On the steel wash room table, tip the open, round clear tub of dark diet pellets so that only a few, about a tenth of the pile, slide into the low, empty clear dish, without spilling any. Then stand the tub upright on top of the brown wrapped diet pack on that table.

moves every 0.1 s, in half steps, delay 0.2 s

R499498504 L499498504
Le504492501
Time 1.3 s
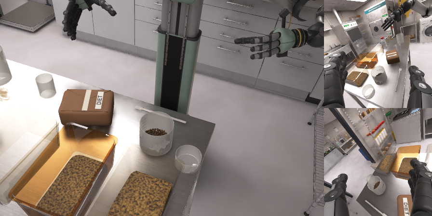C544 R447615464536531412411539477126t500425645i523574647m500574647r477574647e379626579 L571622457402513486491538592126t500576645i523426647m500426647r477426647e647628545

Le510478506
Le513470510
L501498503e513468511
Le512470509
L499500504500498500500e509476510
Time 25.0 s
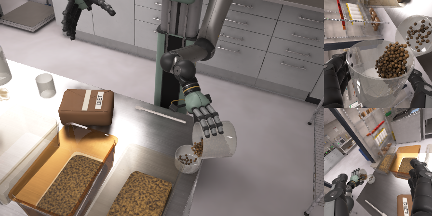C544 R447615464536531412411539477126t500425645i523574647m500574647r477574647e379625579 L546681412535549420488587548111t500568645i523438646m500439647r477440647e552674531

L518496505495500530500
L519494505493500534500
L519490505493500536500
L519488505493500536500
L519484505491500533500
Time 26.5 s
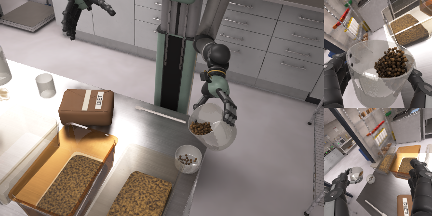C544 R447615464536531412411539477126t500425645i523574647m500574647r477574647e379625579 L545668418487548413425552540111t500568645i523438646m500439647r477440647e554678551

L410496538500514517500e512502518
L415492538501512515500e499498519
L414494540502514516500e506500513
L413494541502514518500e506500511
L413496541502514516500e490500515
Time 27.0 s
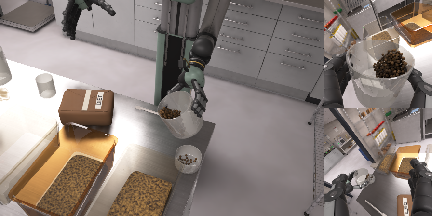C544 R447615464536531412411539477126t500425645i523574647m500574647r477574647e379625579 L521667429469545416423539550111t500568645i523438646m500439647r477440647e557679558

L414492540501514515500e500500504
L412494539500514517500e506500502
L415496538502512518500e491498507
L414494540502512518500e499500497
L416494540501514515500e503502493
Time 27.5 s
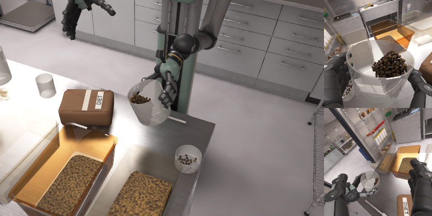C544 R447615464536531412411539477126t500425645i523574647m500574647r477574647e379625579 L495666440452540422425527560111t500567645i523438646m500439647r477440647e558679561

L414494540501514515500e488498498
L414492540502514518500e494500487
L411492541502514518500e496500483
L417496538501512515500e492500482
L414494540502512518500e492500476
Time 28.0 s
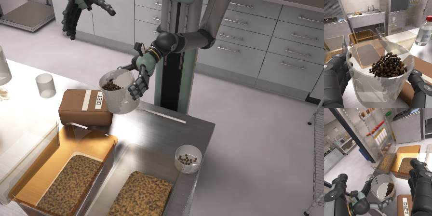C544 R447615464536531412411539477126t500425645i523574647m500574647r477574647e379625579 L470665450437533430430514570111t500567645i523438646m500439647r477440647e556678560

L414498540502514518500e486498480
L416506540501514515500e491498473
L436520531501510513500e499500474
L460534519501506509500e501500487
L480538512500504504500
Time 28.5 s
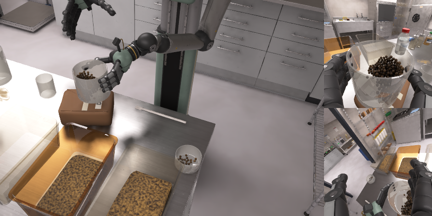C544 R447615464536531412411539477126t500425645i523574647m500574647r477574647e379625579 L445666461425524438437503578111t500567645i523438646m500439647r477440647e554678555

L495532507
L503520503
hold
L502498501499500502500
L502496501
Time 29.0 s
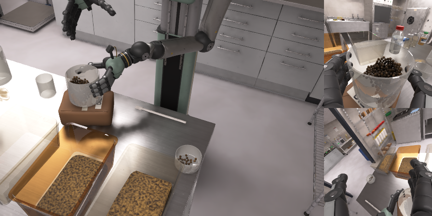C544 R447615464536531412411539477126t500425645i523574647m500574647r477574647e379625579 L439675464422521441439500580111t500567645i523438646m500439647r477440647e554678554

hold
hold
hold
hold
hold
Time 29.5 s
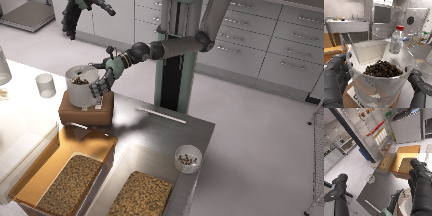C544 R447615464536531412411539477126t500425645i523574647m500574647r477574647e379625579 L439675464422521441439500580111t500567645i523438646m500439647r477440647e554678554

hold
hold
L504500501
L504504501
L504506501
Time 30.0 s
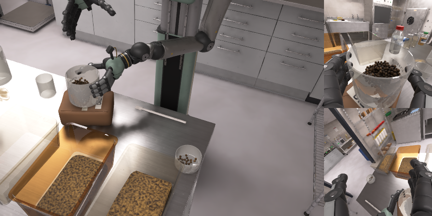C544 R447615464536531412411539477126t500425645i523574647m500574647r477574647e379625579 L439675464422521441439500580111t500567645i523438646m500439647r477440647e554678554

L502506501
L501506503
L503506503
L504506501
L504506501
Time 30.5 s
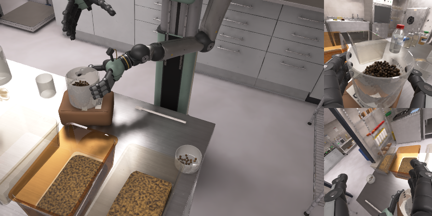C544 R447615464536531412411539477126t500425645i523574647m500574647r477574647e379625579 L439677464422521441439500579111t500567645i523438646m500439647r477440647e554678554

L504496501
hold
hold
hold
hold
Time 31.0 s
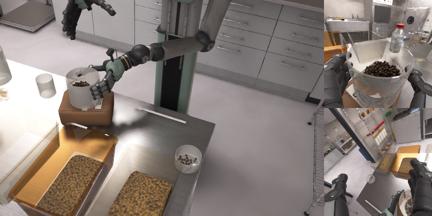C544 R447615464536531412411539477126t500425645i523574647m500574647r477574647e379625579 L439677464422521441439500580111t500567645i523438646m500439647r477440647e555678554

hold
hold
L502498501t500486502i500507501m500507501r500507501
Lt500501500i500500501m500500501r500500501
Li500499500m500499500r500499500
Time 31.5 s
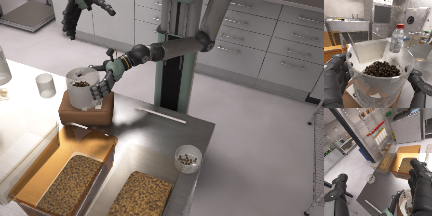C544 R447615464536531412411539477126t500425645i523574647m500574647r477574647e379625579 L439677464422521441439500580112t500568645i523438646m500439646r477439647e555678554

hold
Lt500500501i500499500m500499500r500499500
Lt500501500i500499500m500499500r500499500
Lt500504500i500495500m500495500r500495500
Lt500506500i500492500m500492500r500492500
Lt500506500i500495501m500495501r500493501
Lt500503500i500495500m500494500r500494500
Lr500496500
Li500498500
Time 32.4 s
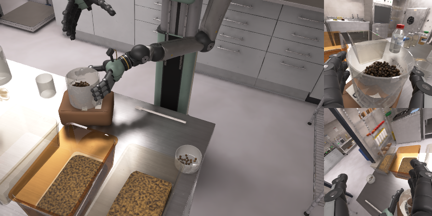C544 R447615464536531412411539477126t500425645i523574647m500574647r477574647e379625579 L439677464422521441439500580126t500575644i523429646m500429647r477430647e554678554

L510498506
L520496514
L539490528
L554482542
L570474553
L578466558
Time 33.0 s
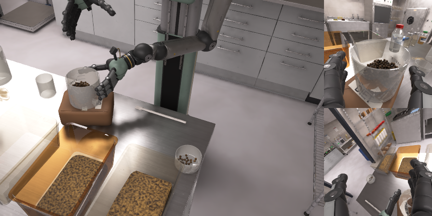C544 R447615464536531412411539477126t500425645i523574647m500574647r477574647e379625579 L443676467422521441439500580126t500576644i523426646m500426646r477426647e558679558

L578462558
L575458555
L564460546
L545466533
L529476520
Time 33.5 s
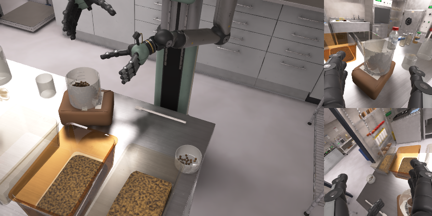C544 R447614464536531412411539477126t500425645i523574647m500574647r477574647e379625579 L463667482422521441440500580126t500576644i523426647m500426646r477426647e576677572

hold
hold
hold
L503498503
L503498503
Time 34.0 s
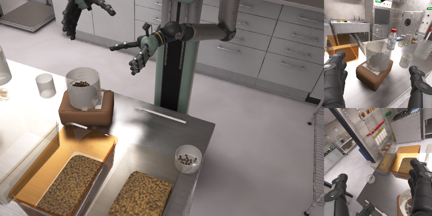C544 R447615464536531412411539477126t500425645i523574647m500574647r477574647e379626579 L470662487422521441440500580126t500576644i523426647m500426646r477426647e582676577

hold
hold
hold
hold
hold
